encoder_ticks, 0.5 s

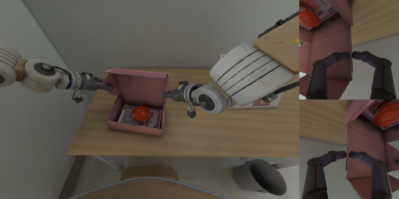R joints 131 11 -118 136 -58 -35 99, 426 -84 182, 71 27 -65, -38 92 -2, 4, tips 0 -14 130, 0 7 131. L joints 124 53 -123 128 -33 -18 31, 472 187 181, 61 -45 -65, 60 80 2, 4, tips 0 14 130, 0 -7 130. Torso joints 436. Base. Head 0 49. Camera 105 3 502, 65 0 -76, 0 -100 0
3540,2171,703,3594,1385,1650,3175,4,0,-14,130,0,7,131,3457,2651,652,3502,1678,1844,2395,4,0,14,130,0,-7,130,436,0,0,2048,2049,2606

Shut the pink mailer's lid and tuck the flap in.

3501,2593,741,3610,1614,1864,2560,74,0,-46,146,0,46,146,3466,2731,649,3274,1704,2298,2025,75,0,46,146,0,-45,147,437,0,0,2048,2050,2606
